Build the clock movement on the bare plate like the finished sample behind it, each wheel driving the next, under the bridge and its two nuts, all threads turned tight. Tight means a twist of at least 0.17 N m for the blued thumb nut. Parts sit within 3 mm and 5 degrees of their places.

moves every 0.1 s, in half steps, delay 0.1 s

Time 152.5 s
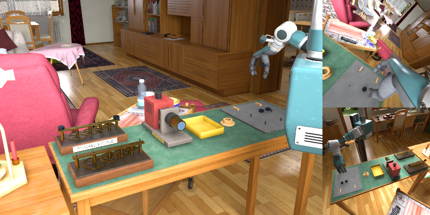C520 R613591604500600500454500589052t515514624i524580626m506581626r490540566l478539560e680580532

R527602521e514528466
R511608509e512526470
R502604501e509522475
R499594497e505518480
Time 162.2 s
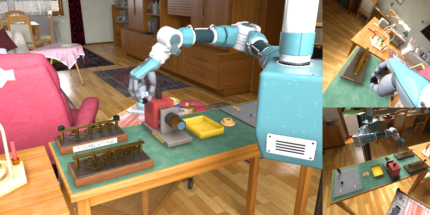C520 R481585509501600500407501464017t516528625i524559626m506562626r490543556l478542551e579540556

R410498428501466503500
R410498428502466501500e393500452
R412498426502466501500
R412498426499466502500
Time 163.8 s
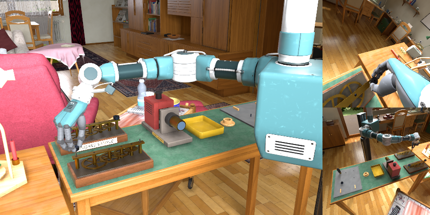C520 R432610471500600500446500416017t516528625i524559626m506562626r490543556l478542551e520559517

Ri500497498
hold
hold
hold
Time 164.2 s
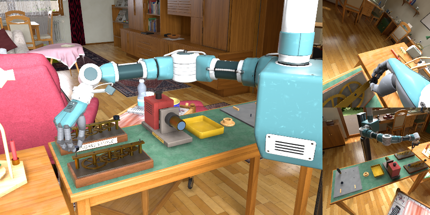C520 R431610471500600500446500416017t516529625i524559625m506562626r490543556l478542551e520560517

hold
hold
R504498498
R507498497
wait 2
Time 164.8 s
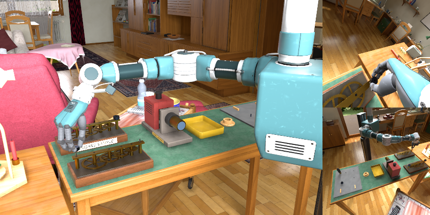C520 R432610471500600500446500416017t516529625i524559625m506562626r490543556l478542551e520559517

hold
R501500498
R502502501
R501504503
R501506503
R501506498
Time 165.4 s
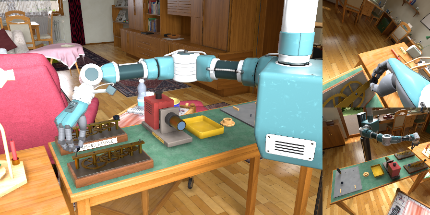C520 R432611472500600500446500416017t516529625i524559625m506562626r490543556l478542551e520560517

R502508497
R502510497
R501510498
R501510498
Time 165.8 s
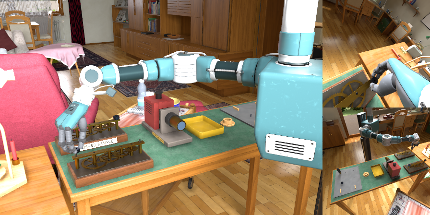C520 R432612472500600500446500416017t516529625i524559625m506562625r490543556l478542551e520561517

R502498497
hold
R503490499
R503500499
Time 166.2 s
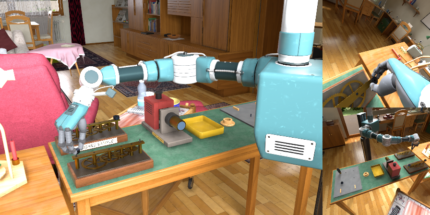C520 R432612471500600500446500416017t516529625i524559625m506562625r490543556l478542551e521561517

hold
hold
hold
R500500500
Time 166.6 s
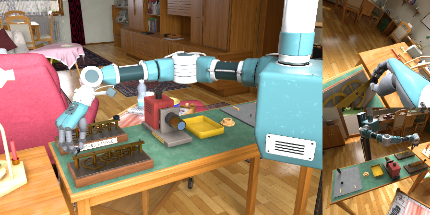C520 R432612472500600500446500416017t516529625i524559625m506562625r490543556l478542551e521561517

hold
R499502497
hold
R501500494
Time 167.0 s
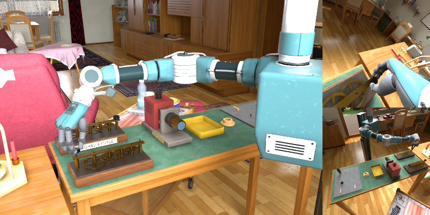C520 R432612472500600500446500416017t516529625i524559625m506562625r490543556l478542551e520561517

R504500493t501510497i499497500
hold
R506500499
hold
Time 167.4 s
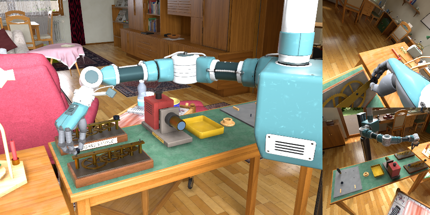C520 R432613471500600500446500416017t516530624i524560626m506562626r490543556l478542551e520561517

R504500500
R503500502t500508498m500493497
R501502503
hold
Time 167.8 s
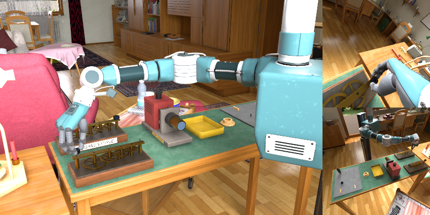C520 R432613472500600500446500416017t516530624i524560626m506563625r490543556l478542551e521561518

R500502500
R501500498
hold
R504500498
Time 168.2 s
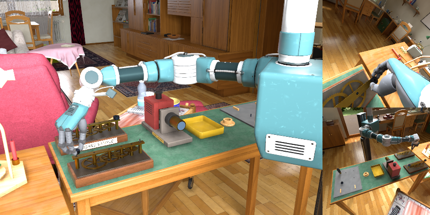C520 R432613472500600500446500416017t516530624i524560626m506563625r490543556l478542551e520562517

hold
hold
hold
R503502499
R503508499
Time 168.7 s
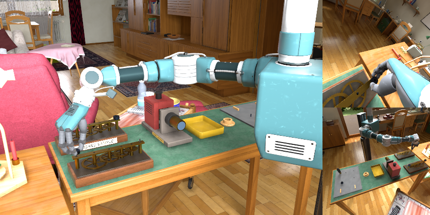C520 R432613472500600500446500416017t516530624i524560626m506563625r490543556l478542551e521562517

R503512499
R503512499t499508498i499495499m500494498
R503510499
R503514499
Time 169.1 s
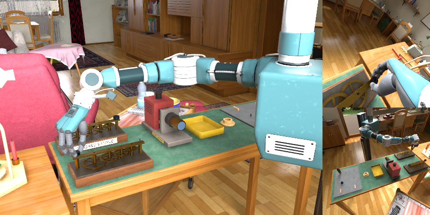C520 R432615471500600500446500416016t516530624i524560626m506563625r490543556l478542551e521563517

R501498498
R503498499
hold
hold
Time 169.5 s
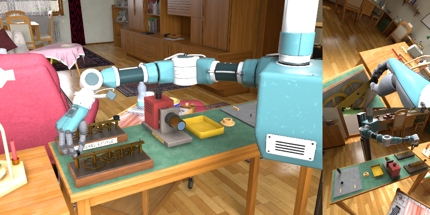C520 R432615471500600500446500416016t516530624i524560626m507563626r490543556l478542551e520563517

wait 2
Rt500505499i499497499m500495499
Rt500501500i500499500m500499500
Rt500499500i500501500m500501500
Rt500499500i500501500m500501500
Rt500498500i500502500m500502500
Rt500497500i500502500m500502500
Rt500494500i500508499m500506499r500499502l500499501
Rt500489500i499516498m500511499r500498504l501498503
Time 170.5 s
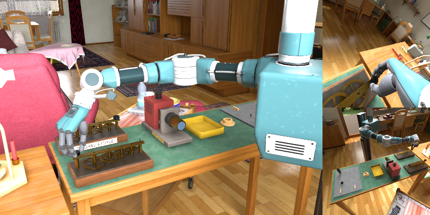C520 R432615472500600500446500416022t516528624i524563626m507566626r490543556l478542551e521563517

Rt500484500i499518499m500514499r500497505l501498506
Ri500514500m500512500r500499506l500500504
Rt499493500l500499502
Ri500502500r500501503l500500502
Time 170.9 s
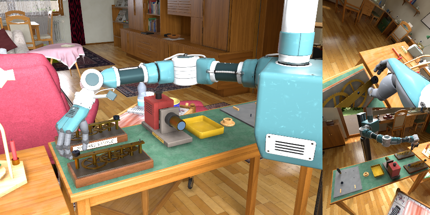C520 R432615472500600500446500416055t515512624i524582625m507582625r490540562l478540556e521563517

Rr500500502
Rr500500502
Rl500500501
Rr500499501
R499498497
R497498493l501500501
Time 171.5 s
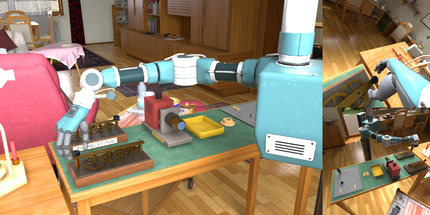C520 R432615472500600500446500416057t515511624i524583625m507583625r490540566l478540559e520563517

R495500492
R495500490l501499501
R493500489
R493498489
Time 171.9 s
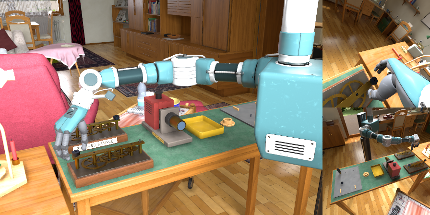C520 R431615471500600500446500416057t515511624i524583625m507583625r490540566l479539559e520563516

R492500490
R492500490
R496500488
R507498481
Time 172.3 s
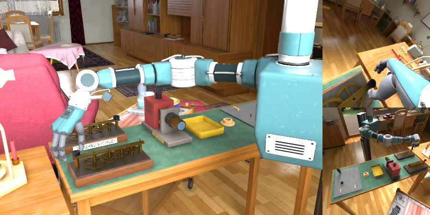C520 R429615469500600500446500416057t515511624i524583625m507583625r490540566l479539560e518563512

R516498475
R514498466t501501500
R503500462
R485500463
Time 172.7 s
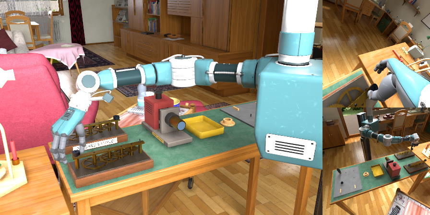C520 R431615465500600500446500416060t514508624i524583625m507583625r490540566l479539560e518563513

R471500475t500504500
R463500496t498504500
R464500516t496504500
R479500534t493501500
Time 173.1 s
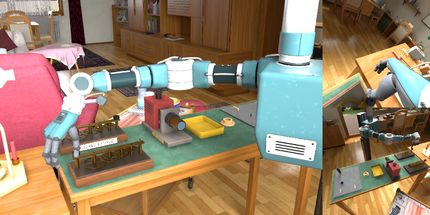C520 R425615460500600500446500416055t520513624i524583625m507583625r490540566l479539560e514564502

R498500541t493498500
R522500537t496496500e515498540
R536500525t498493500e524498557
R543500503t501491500e525494555
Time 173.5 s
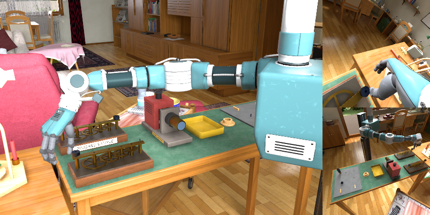C520 R424615467500600500446500416051t510517624i524583625m507583625r490540566l479539560e516563508

R539502482t504492500
R526500466t507495500
R505498461t506499501
R484500464t504502501
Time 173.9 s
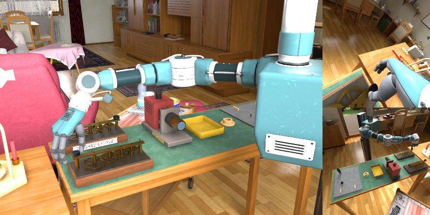C520 R430615465500600500446500416062t513506624i524583625m507583625r490540566l479539560e518562513

R473500476t502504501
R465500495t499505500
R467500515t496506500
R477500533t492505500
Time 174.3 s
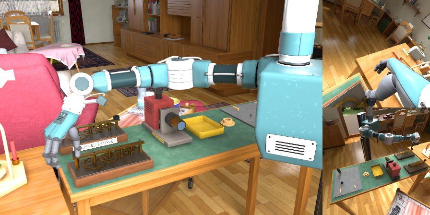C520 R425615460501600500446500416058t524510625i524583625m507583625r490540566l479539560e514563502

R497502543t490500500
R520502540t491496499
R536502529t494491499
R544500509t499488500
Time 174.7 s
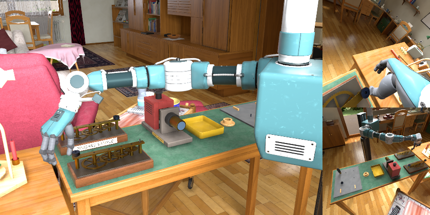C520 R424615466500600500446500416049t510519624i524583625m507583625r490540566l479539560e516564508

R542500486t504489501e520496540
R527498467t506494501e506494513
R505500461t505498500e492494486
R484502464t504501500
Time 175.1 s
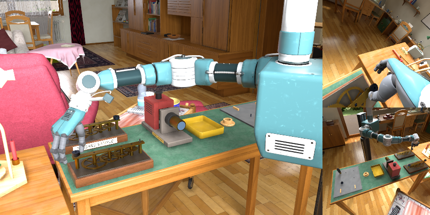C520 R431615465500600500446500416062t512506624i524583625m507583625r490540566l479539560e518563513

R470500477t503504500
R463496496t500506500
R465498514t496508500
R479500534t491508500
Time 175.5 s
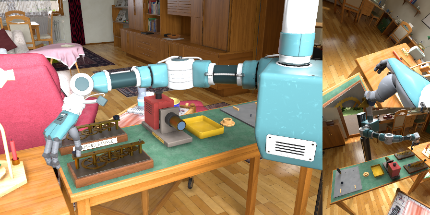C520 R426615460501600500446500416063t524505624i524583625m507583625r490540566l479539560e515563505

R496500545
R519502542t489498500
R536502529t491492501
R545502511t495488501
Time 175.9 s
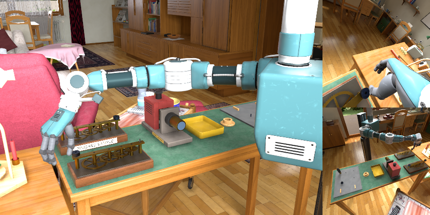C520 R423615465500600500446500416046t514522623i524583625m507583625r490540566l479539560e514563504

R542502489t502486501
R527500467t507490501
R508500460t509495501
R484500464t507500501
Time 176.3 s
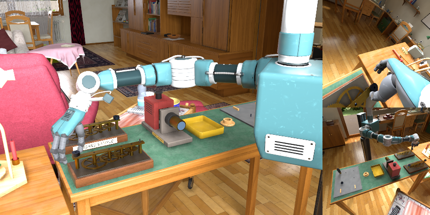C520 R431615464500600500446500416064t510504624i524583625m507583625r490540566l479539560e518563512

R472500478t505504500
R464500494t502508500
R465500514t497510500
R477502533t493510500
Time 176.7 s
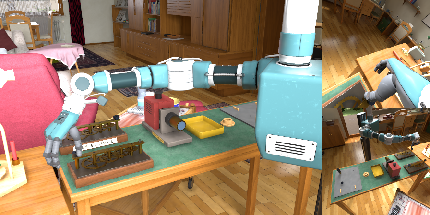C520 R425615460501600500446500416064t527504624i524583625m507583625r490540566l479539560e514564502

R493502545t486507500e502498504
R516502543t485500500e515496537
R534502533t487492500e519496557
R544502513t491486501
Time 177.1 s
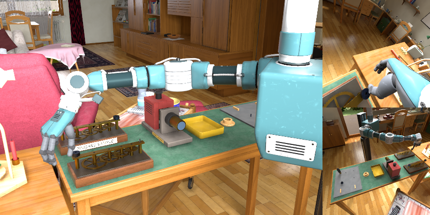C520 R424615465500600500446500416043t517525623i524583625m507583625r490540566l479539560e514563504

R542504493t499480502
R530502474t505480502
R513502461t513486502
R490500463t513496501
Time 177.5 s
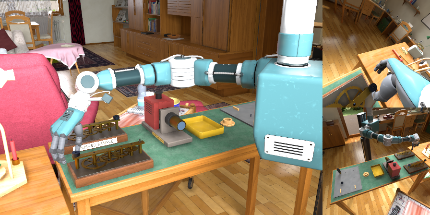C520 R430615465500600500446500416064t505504623i524583625m507583625r490540566l479539560e518563512

R472500473t511502501
R460500492t507508501
R459500505t500512500
R473502509t495514501
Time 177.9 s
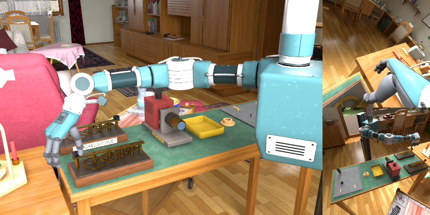C520 R425615460501600500446500416069t528499624i524583625m507583625r490540566l479539560e513564501

R486502510t488513501
Rt486508500
Rt489504499
Rt493500499
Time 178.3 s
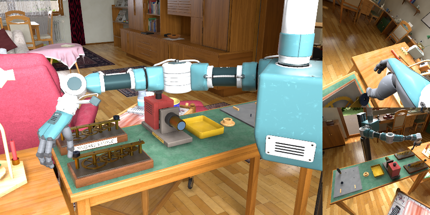C520 R422616462501600500446500416054t518514624i524583625m507583625r490540566l479539560e513564499

Rt498497500
R504498498t502496501
R504498498
hold
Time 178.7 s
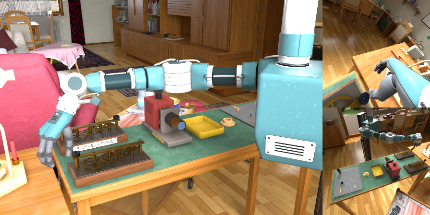C520 R422615462500600500446500416056t514512625i524583625m507583625r490540566l479539560e513564500

Rt501499500
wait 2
R506500518
R509500534t501498500
R523500538
R537500523t502493500e522496559
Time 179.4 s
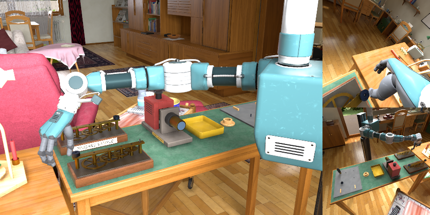C520 R423615464500600500446500416053t514516624i524583625m507583625r490540566l479539560e513564502

R546500502
R541500483t505494500
R524500468t505498500
R506500464t503500500
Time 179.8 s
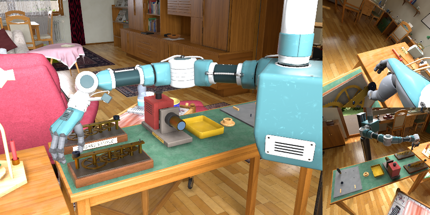C520 R430615466500600500446500416060t516508624i524583625m507583625r490540566l479539560e518563513

R486500465t499502500
R473500476t498503500
R463498491
R461498509t495505500
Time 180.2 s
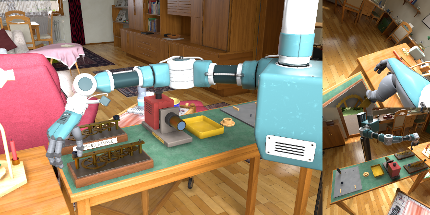C520 R427615460501600500446500416061t521507624i524583625m507583625r490540566l479539560e515564505

R474500531t491504500
R496502545t491500500
R521500539t494497500
R539498524t497493500e522496559
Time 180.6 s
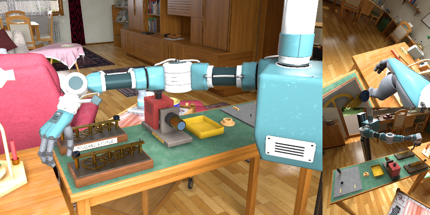C520 R423615466500600500446500416051t513517624i524583625m507583625r490540566l479539560e514564504

R544498501t500495500e526496556
R539498482t503495500e519496538
R523500470t504498500e503498511
R504498463t504500501
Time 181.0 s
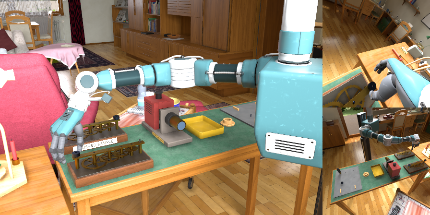C520 R430615467500600500446500416059t510509624i524583625m507583625r490540566l479539560e518563513

R487500464t504502501
R474496474t503504501
R463498491t500507500
R459498510t497508500
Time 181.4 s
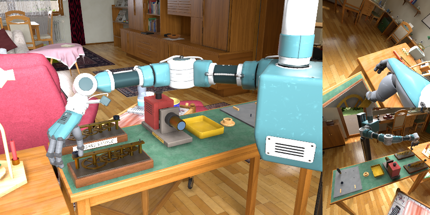C520 R428615460500600500446500416063t520505625i524583625m507583625r490540566l479539560e515563506

R471500531t492508499
R492502547t490503499
R521502539t493498499
R539500524t496495500
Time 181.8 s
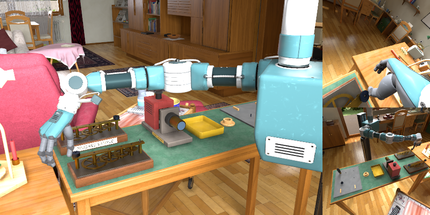C520 R423615466500600500446500416049t514519624i524583625m507583625r490540566l479539560e514564504

R546498502t499493501e522494556
R541498483t504492501
R526498466t506495501
R508502460t506499500
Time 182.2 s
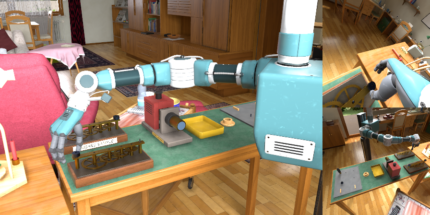C520 R430615467500600500446500416059t509510624i524583625m507583625r490540566l479539560e518563513

R486500465t505501500
R471500475t503502500
R459498491t500503500
R455500508t497504500
